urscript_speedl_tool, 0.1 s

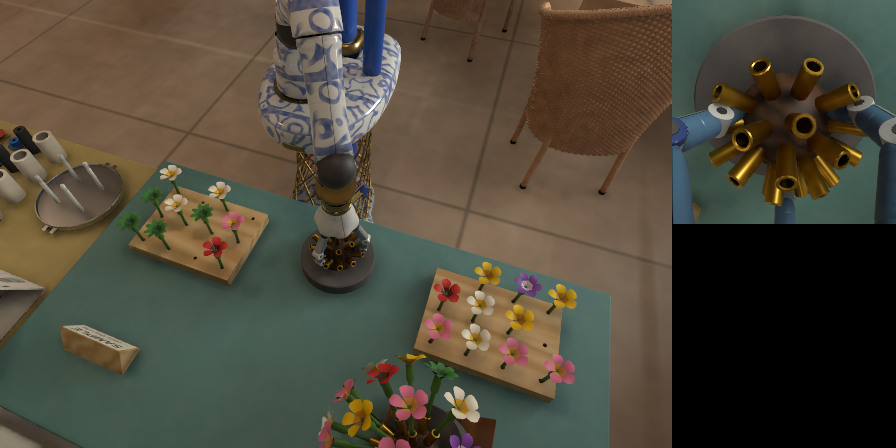R -8 804 526, 0 100 -1, 34 -1 -94, 74, tips 0 -43 146, 39 24 146, -39 24 146. Base. Camera 867, -1 81 59, 100 1 0

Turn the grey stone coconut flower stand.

speedl(in_tool([0.001, 0.001, -0.013, 0.00, 0.00, -0.05]), a=5)
rq_move(146)
set_thumb([0.000, 0.000, 0.000])
set_index([0.000, 0.000, 0.000])
set_middle([0.000, 0.000, 0.000])
set_base([0.000, 0.000, 0.00])
